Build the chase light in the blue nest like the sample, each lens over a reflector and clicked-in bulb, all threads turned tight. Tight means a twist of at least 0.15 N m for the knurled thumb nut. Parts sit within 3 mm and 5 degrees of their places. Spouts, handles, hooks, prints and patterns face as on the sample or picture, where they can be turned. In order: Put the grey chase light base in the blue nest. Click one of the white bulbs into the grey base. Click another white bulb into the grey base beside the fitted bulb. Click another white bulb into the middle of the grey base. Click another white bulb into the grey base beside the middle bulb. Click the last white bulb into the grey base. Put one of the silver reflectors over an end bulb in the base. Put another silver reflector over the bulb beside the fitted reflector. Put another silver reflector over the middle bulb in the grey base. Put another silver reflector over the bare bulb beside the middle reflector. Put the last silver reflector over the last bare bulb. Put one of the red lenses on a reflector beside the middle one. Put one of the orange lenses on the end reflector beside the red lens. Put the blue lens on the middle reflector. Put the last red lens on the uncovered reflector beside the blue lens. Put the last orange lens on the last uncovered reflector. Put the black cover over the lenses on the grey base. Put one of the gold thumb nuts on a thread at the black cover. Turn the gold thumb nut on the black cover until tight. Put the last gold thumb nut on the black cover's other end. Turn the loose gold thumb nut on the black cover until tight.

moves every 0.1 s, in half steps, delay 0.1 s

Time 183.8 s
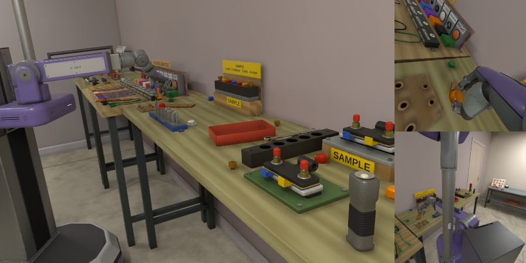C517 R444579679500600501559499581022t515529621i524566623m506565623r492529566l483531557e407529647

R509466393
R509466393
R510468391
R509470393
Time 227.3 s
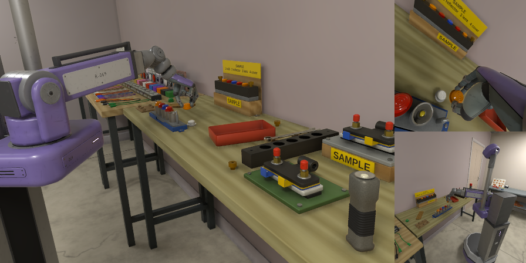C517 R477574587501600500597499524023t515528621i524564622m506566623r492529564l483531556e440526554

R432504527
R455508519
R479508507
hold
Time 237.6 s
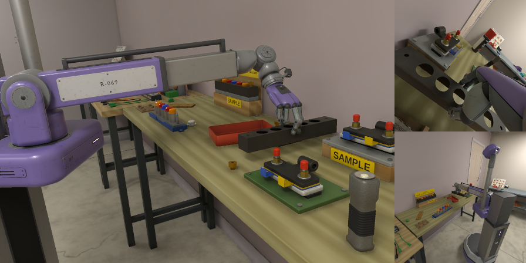C517 R563575492500600500542500409046t516515622i524576623m506576623r492529571l483531562e522525509

R425480583500470500500r500499496l500500497
R423488585500466500500
R423492585500464500500t502535488i498480496m500480494r500499496l500500498
R422492587502464501500
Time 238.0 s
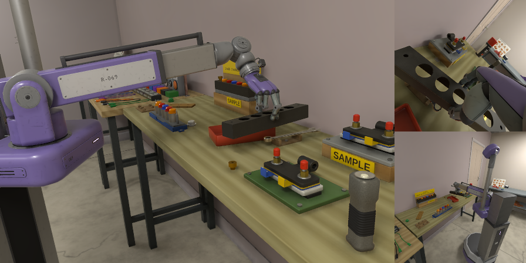C517 R546571512500600499563499422046t515515622i524576623m506576623r492528567l483531558e502523520

R422492587502464501500
R422492587502464501500t502533489i498481496r500501498
R422494587500464500500m498480494
R425492585500466500500t503532490m498481494r500501498
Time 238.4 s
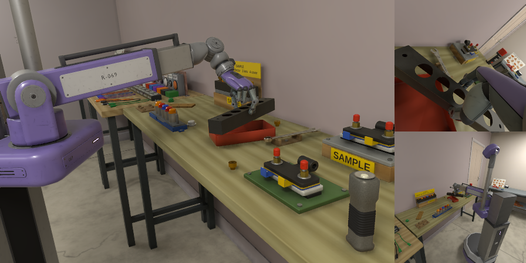C517 R532570528500600500579500438046t515515622i524576623m507576623r492528565l483531557e484522530

R422492587502466501500r500501497
R425492585501464502500t503533489m500480494
R425492585501464502500
R424492587502464501500t502535488i498480496
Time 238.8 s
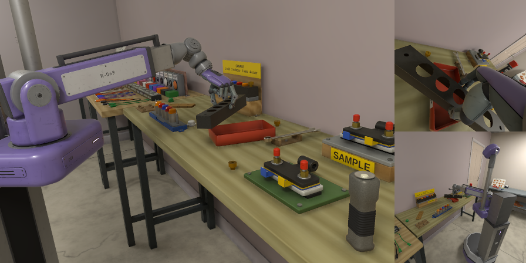C517 R516569546500600499592499460046t516515622i524576623m506576623r492529564l483531556e468522539

R424492587502464501500
R424492587502464501500
R424492587502466501500t502534489i498481497
R424492587502466501500
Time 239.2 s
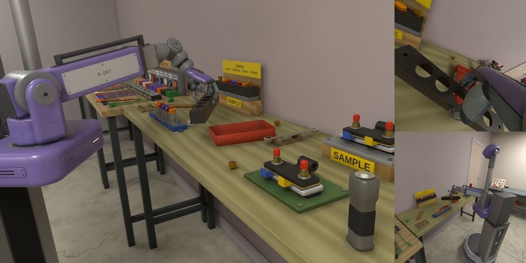C517 R500568565501600500599499485046t515515622i524576623m507576623r492529564l483531556e454521547

R424492587501464502500
R424494587501464502500t503532490
R424494587502464501500t503531490i498482497m498481494
R424492589502464501500t502530491i499483497m499482494
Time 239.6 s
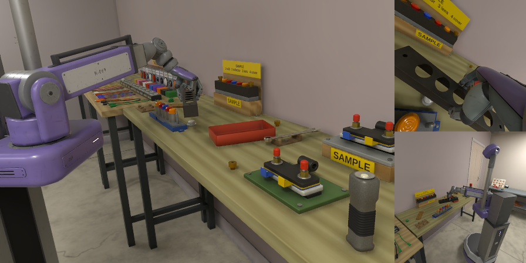C517 R482567585501600500599499513046t515515622i524576623m507576623r492529564l483531556e442520556

R424492587502464501500t502529491
R427492586501466502500
R430494582501472502500t502529492m499483495
R435496578500478500500
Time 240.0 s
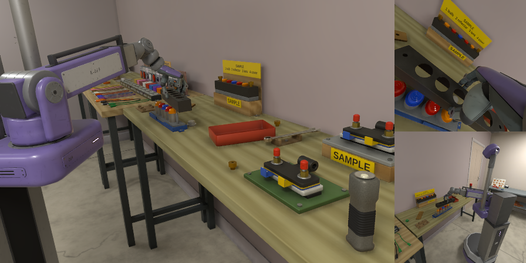C517 R469566601500600500594500534046t516515622i524576623m507576623r492529564l483531556e432519567

R451502559
R469506537501496502500
R486506515
hold
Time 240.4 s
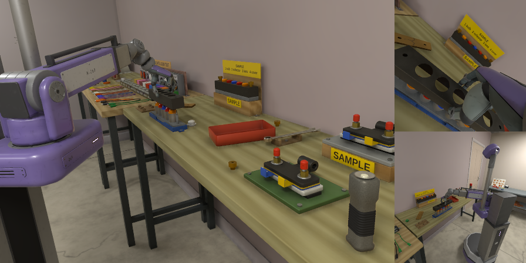C517 R459567613500600500591500541046t516514622i524575623m507576623r492529564l483531556e427520574

Rt502531491m499482494
R501496498
hold
hold
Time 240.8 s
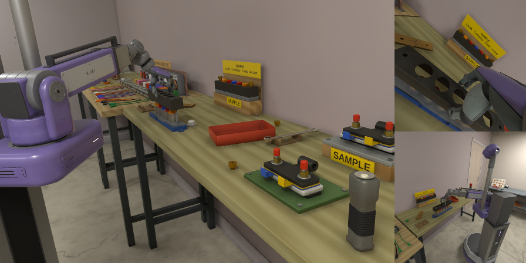C517 R459568613500600500591500541046t515514622i524575623m507576623r492529564l483531556e427520574

hold
hold
hold
R503496497
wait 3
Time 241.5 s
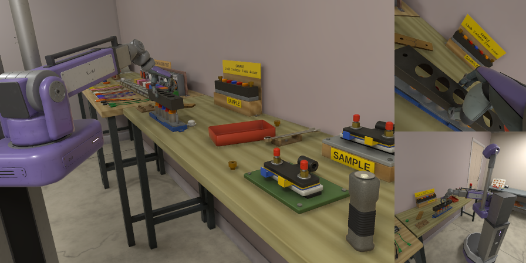C517 R459568613500600500591500541046t515514622i524575623m507576623r492529564l483531556e427520574

R502502499498500499500
R502510501498502501500
R502526501
R501538498
R501540496t503532490i498483497
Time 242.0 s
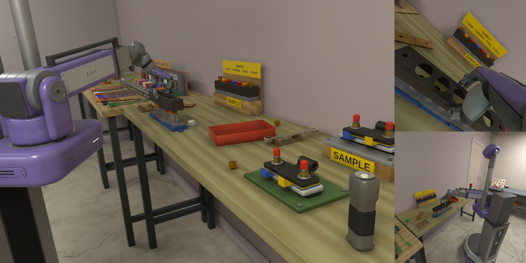C517 R460572613499600499592501540046t516514622i524575623m507576623r492529564l483531556e428524575

R501532498
R501520498
R501510498
hold
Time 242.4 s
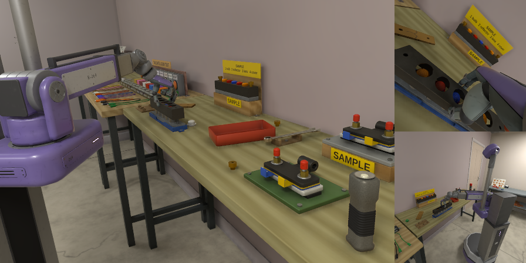C517 R460579613499600499592501540046t516514622i524576623m507576623r492529564l483531556e428529575

hold
hold
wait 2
R499498498500498500500
R499500498
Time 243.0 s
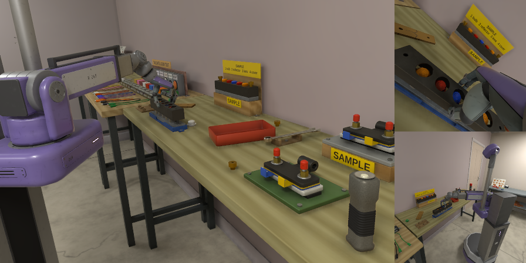C517 R460579613499600499591501541046t516514622i524576623m507576623r492529564l483531556e428529575

R499504498500498500500
R499508498
R499508498
R501508498
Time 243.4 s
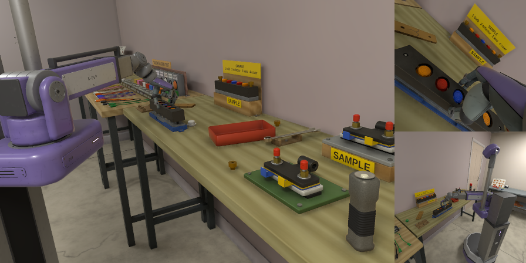C517 R459581613499600499591501541046t516514622i524576623m507576623r492529564l483531556e427531574

R501508498
R501508498
R501506498
R501504498
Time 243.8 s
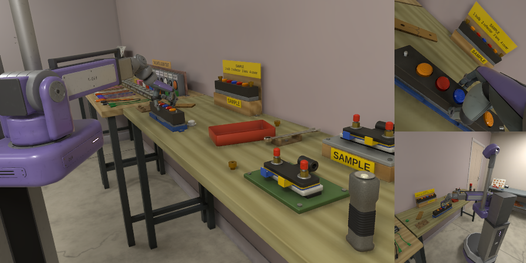C517 R459583613499600499591501541046t516514622i524576623m507576623r492529564l483531556e427533574

R501504498
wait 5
Rt501521495i499488499m499488497r500500499
Rt500505500i500497500m500497500r500500499
R501498498t500499500i500501500m500501500r499500500l499500500
Rr499500500l500500499
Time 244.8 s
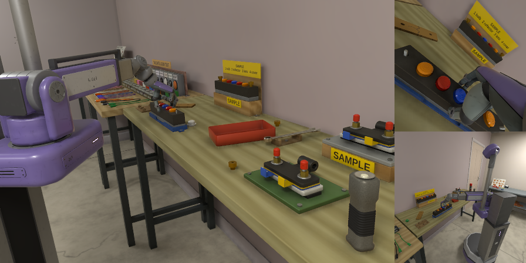C517 R459584613499600499591501541048t516513623i524576623m506576623r493529564l483531556e428533575

Rt500500499i500501500m500501500r500500499l501500500
Rt500500499i500501500m500501500r501500500l501500500
Rt500497500i500504500m500504500
Rt500495500i500506500m500507500r500500503l500500502
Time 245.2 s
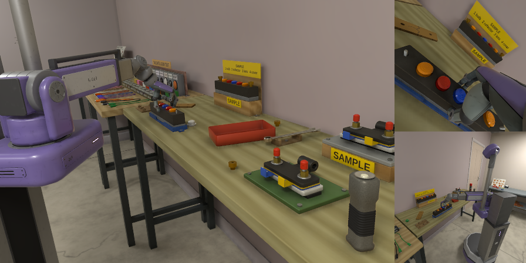C517 R459584613499600499591501541052t516512622i524579623m507579623r493529564l483531556e428533574

R499488498t499496500r499500503l499500509
R499468498t499500500r499501509l499500507
R510450492t499502500r499501507l500501510
R536440483t500503500l500501505
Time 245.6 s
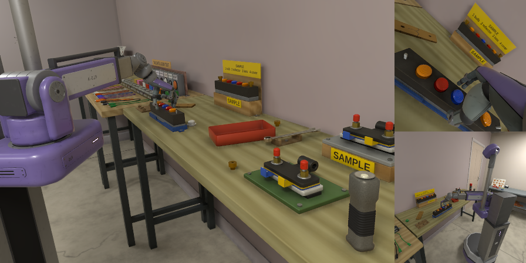C517 R460578612499600499591501541060t515509622i524584623m507585623r492530572l482531564e428529574

R562448471502496499500t500503500i499499500m500496500r499502506l500502507
R583472461502486499500t500506500i499496500m500493500
R597496456501478498500t500509500i500492500m500490500
R601508455501474498500t500511500i500491500m500494500
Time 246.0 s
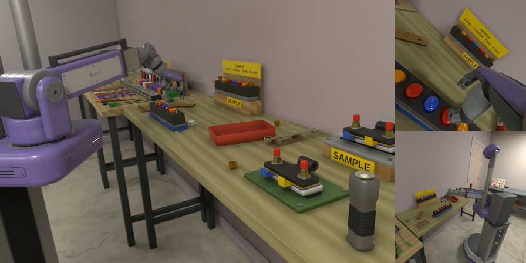C517 R476572605500600499587501549050t515515622i524580623m507578623r491532578l482532570e442524566

R600510455502474499500i500492500m500494500
R600510453502476501500t500502499i500501500m500495499r500499499
R600510453500476500500t500493500i500498500m500498500
R598510454501476498500t500495500m500499500
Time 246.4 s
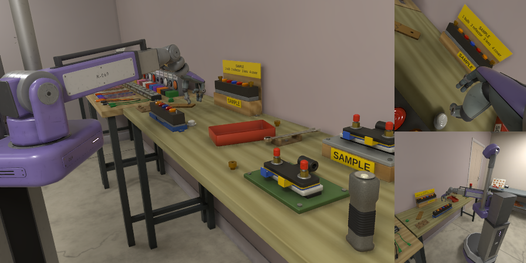C517 R497575596499600500577501564039t515520622i524575623m507572623r491531578l482532570e462526556

R600510455501474498500t500501500
R600510455500474500500t500505500
R598508454500476500500t500503499i500498499m500499499
R600510453501476498500t500503500i500499500m500500499
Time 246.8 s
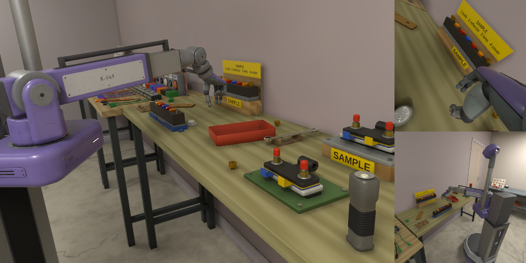C517 R518577587499600500563500577037t515521622i524572623m507572623r491531578l482532570e484528547

R600510453501474498500
R598510454501474498500i500501500m500501500
R597510456500476500500
R597510456500476500500
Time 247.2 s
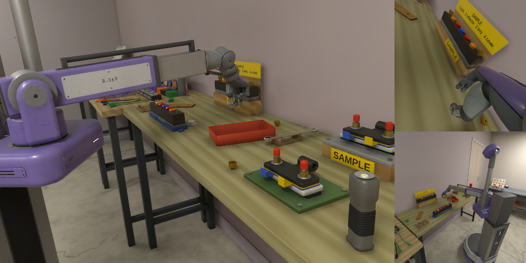C517 R539580578500600500548500588035t515522622i524572623m507572622r491531578l482532570e507530538

R600508455501476498500
R598508452501474498500
R595510456498478499500
R590512458498484499500
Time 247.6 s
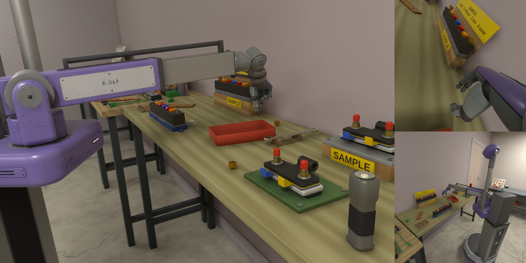C517 R560582569500600500532500595035t515522622i524572623m507572623r491531578l482532570e531532531

R576512465500490500500
R551514474
R529512485
hold
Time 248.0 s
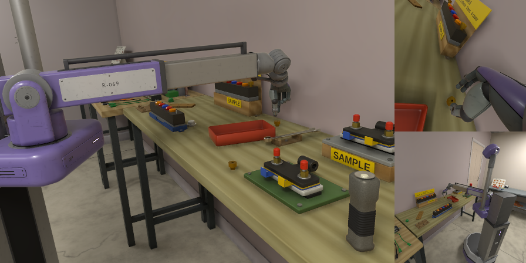C517 R572585564499600500527500596035t515522622i524572623m507572623r491531578l482532570e545535526

hold
R497496497
hold
hold
hold
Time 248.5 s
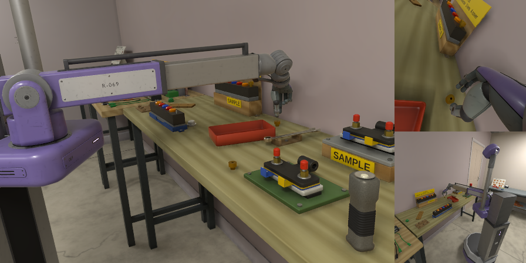C517 R572585563500600500528500596035t515522622i524572623m507572623r491531578l482532570e545535526

hold
hold
R496496499
hold
R496496499
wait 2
R498506499
R496518501
R496526501
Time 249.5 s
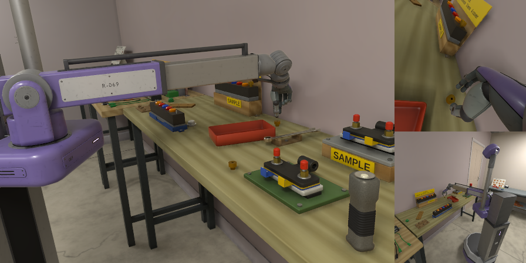C517 R572587564500600500528500596035t515522622i524572623m507572623r491531578l482532570e544536527

R496526499
R499524498
R499520498t500502500i500499500m500499500
R499514498t500505500i500496500m500495500
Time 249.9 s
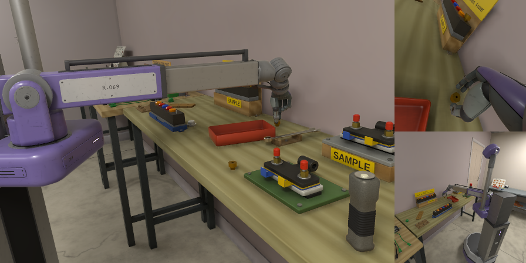C517 R572593564500600500528500596035t515523622i524572623m507572623r491531578l482532570e544541527

R498508499t500509500i500492500m500492500
Rt500510500i500490500m500490500
Rt500503499i500499500m500499500r500500499
Rt500509497i499497499m499496499r500499497l501499498
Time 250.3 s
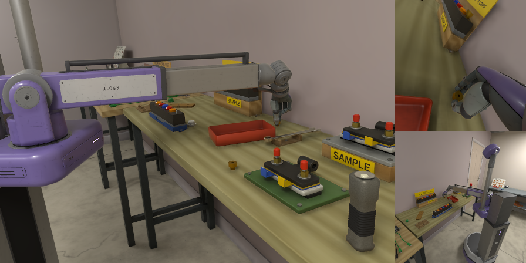C517 R572594564500600500528500596019t515530622i524564623m507565623r491531578l482532570e544542527

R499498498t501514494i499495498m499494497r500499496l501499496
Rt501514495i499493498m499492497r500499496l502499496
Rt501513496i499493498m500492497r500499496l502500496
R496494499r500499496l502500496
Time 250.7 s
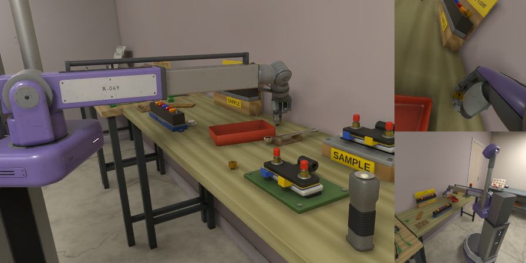C517 R572595564500600500528500596016t516533621i523564622m506564622r491530575l483531566e544543527

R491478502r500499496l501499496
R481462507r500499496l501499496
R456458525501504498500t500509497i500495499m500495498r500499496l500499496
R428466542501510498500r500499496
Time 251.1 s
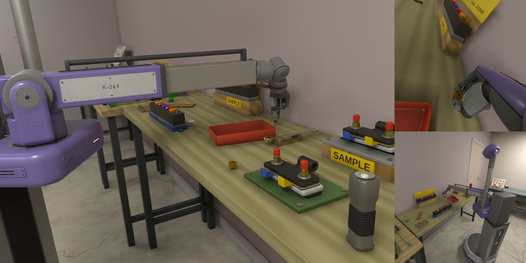C517 R568589566500600500529500596016t516533621i523564622m506564622r492529570l484530560e540538529

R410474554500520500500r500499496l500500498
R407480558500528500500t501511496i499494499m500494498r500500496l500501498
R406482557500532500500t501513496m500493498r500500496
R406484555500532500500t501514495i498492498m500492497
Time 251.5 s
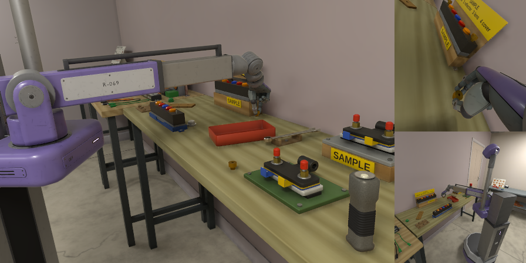C517 R549585578500600500546500589016t515533621i524564623m506564622r492528566l483531557e518534539

R406484557502532501500r500500497
R405484559502532501500t501515495i498491498m500490497
R406484557500532500500
R406484557500532500500
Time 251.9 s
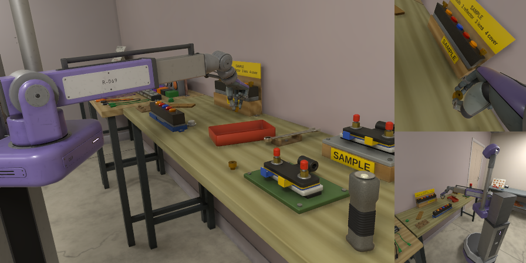C517 R530582590500600500565500576015t515533621i524563623m506564623r492528565l483531557e495532551

R405484559500532500500
R407484558500532500500
R407484558502532501500
R406484557502534501500
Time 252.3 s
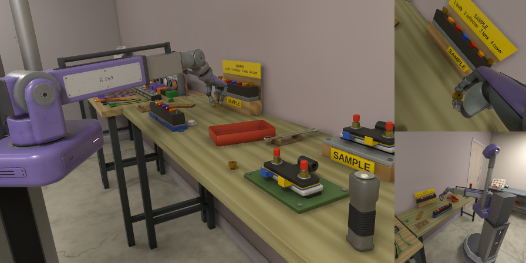C517 R510579603501600500581499559015t515533621i524563623m506563623r492528565l483531557e473529564

R406486557499534502500
R405484559499532502500
R407484558500532500500
R407484558502532501500
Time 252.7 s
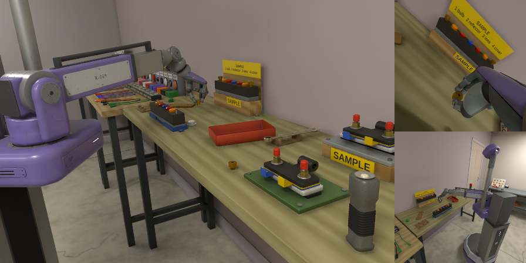C517 R491576615501600500592500538015t515533621i524563623m506563623r492528565l483531557e453527579

R407484558502532501500
R406484557499532502500
R407486558499532502500
R407486558500532500500
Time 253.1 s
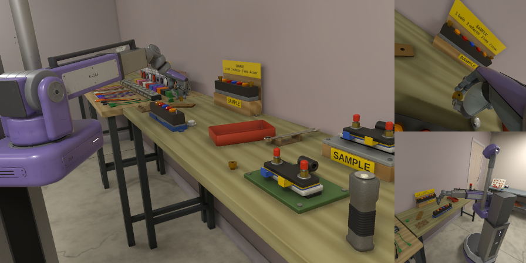C517 R471573627500600500599500516015t515533621i524563623m506563623r492528565l483531557e436525595

R407486558500532500500
R410484556499532502500
R412486555499526502500
R420490549499516502500
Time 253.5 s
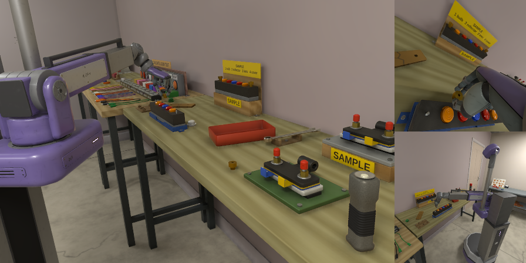C517 R452571639501600500600499494015t515533622i524563623m506563623r492528565l483531557e419522613

R440498536500508500500
R463504523
R483504510
Rt500511496i499496499m500494497r500501498l501500500
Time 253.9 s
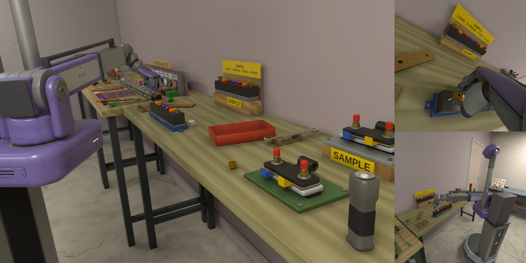C517 R443571645501600500599499490015t515533622i524563623m506563623r492528565l483531557e411523619

R503500497501500502500
R503498497
Ri499495499
hold
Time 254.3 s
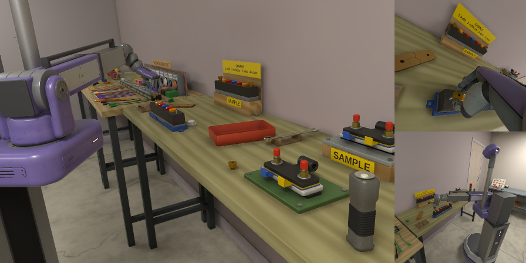C517 R443571645500600500599500490016t515533621i524564623m506564623r492529564l483531556e411522619

R501498498
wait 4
R503500497
R505500497
hold
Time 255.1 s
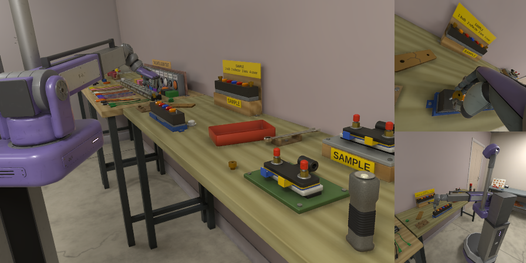C517 R443572645500600500599500490016t515533621i524564623m506564623r492529564l483531556e411523619

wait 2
R501500498
R502504499
R502508499
R502508499
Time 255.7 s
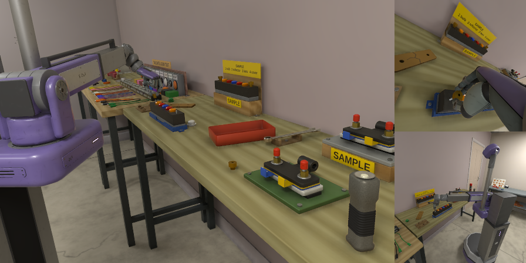C517 R444572645500600500599500490016t515533621i524564623m506564623r492529564l483531556e412524619

R501508498
R501510498
R501510498
R501508498
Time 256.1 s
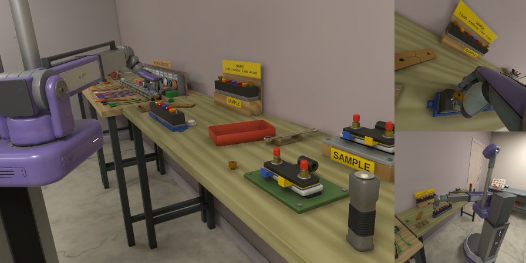C517 R444575645500600500599500490016t515533621i524564623m506564623r492529564l483531556e412526619

R501506498
R501506498
R502504499
R501498498t501512496i499494499m500493498
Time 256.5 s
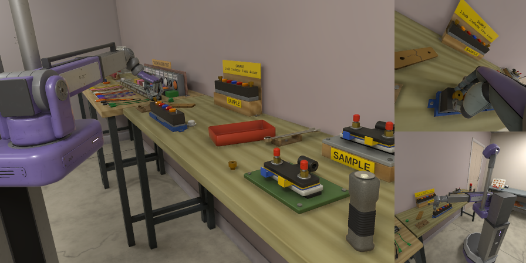C517 R444576646500600500599500490016t515533621i524563623m506563622r492529564l483531556e412527619

Rt502514495m500493497
hold
Ri499494498m500492497
hold
hold
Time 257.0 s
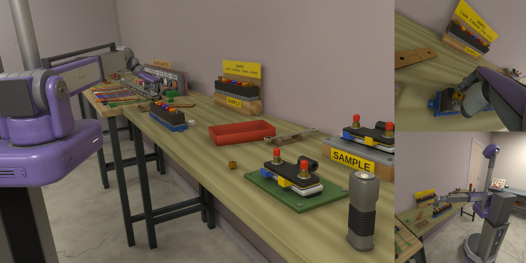C517 R444576646500600500599500490016t516533621i524563623m506563622r492529564l483531556e412527619

R502498499500544500500t501511496i499495499m500494498
R502498499500586500500t500508497i499497499m500496498
R502498501500590500500t500503499i500499500m500499500r500500499
R502498499500562500500t501500500i500501500m500501500r500499500
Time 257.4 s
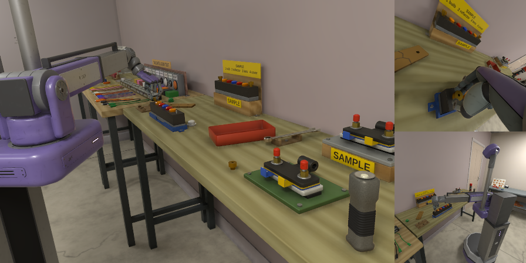C517 R444576646500600500589500454016t515532621i524563622m506564622r492529564l483531556e414527632

R503498497498494499500t501500500r499500500
R503500497498428501500t501499500i500501500r500500499
R502498494500392500500i500502500m500501500r500501499
R501498496502384501500t500497500i500503500m500504500
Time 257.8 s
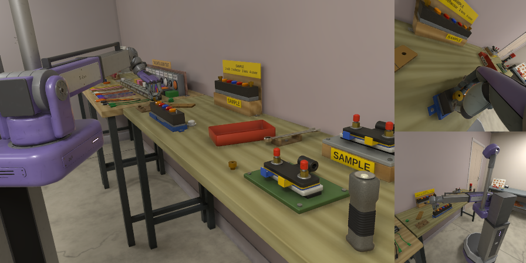C517 R444576646500600499595500469019t515530622i524565623m506564622r492528565l483531556e412527623

R501498496500384500500t500497500i500503500m500505500
R501498496500382500500i500501500m500503500
R503498497502382501500t500498500r500500501l500500502
R501498496504384501500t499498500i500501500r499501505l500499505
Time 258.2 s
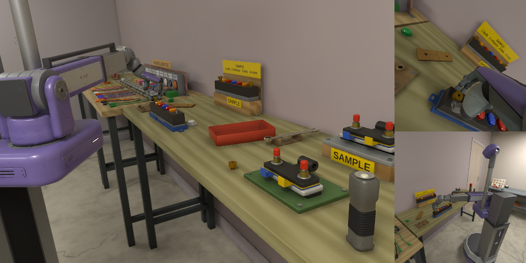C517 R444577645500600498587501550026t516527622i524567623m506569622r492529565l483531556e418527602

R503496497504384501500m500501500r499501506l499500507
R503496497502386501500i500502500l499501510
R505496497501384502500r500501503
R502496499501388502500t500502500m500499500r500502507l500502508
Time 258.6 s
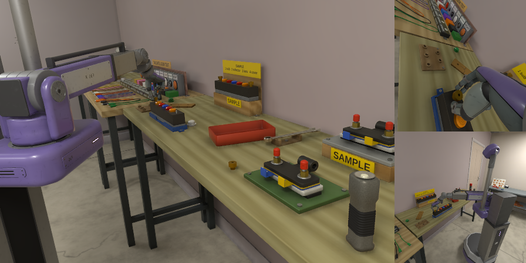C517 R444577645501600498522501597028t515526622i524569623m506569622r492530571l482531564e435527594

R502496499503406503500t500505500i500497500m500496500r500501506
R502496499503428503500i500493500
R502496499501458502500t500504500i500492500m500496500
R501498498499484502500t500504500i500497500m500496500
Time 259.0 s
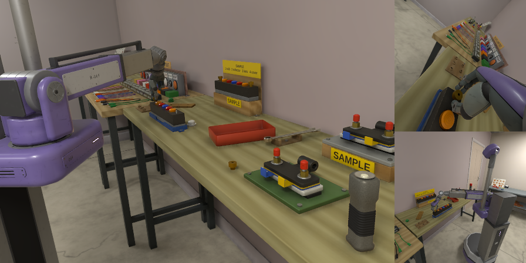C517 R444576645501600500462500593021t515530622i524566623m506566622r492531578l482533570e448527598

Rt500504500i499502500
Rt500499500i499501500
R501498498499508502500t501505498i499494499r500500499l501500500
R501498498500546500500t501508496i499490498m500496498r500499496l501499496
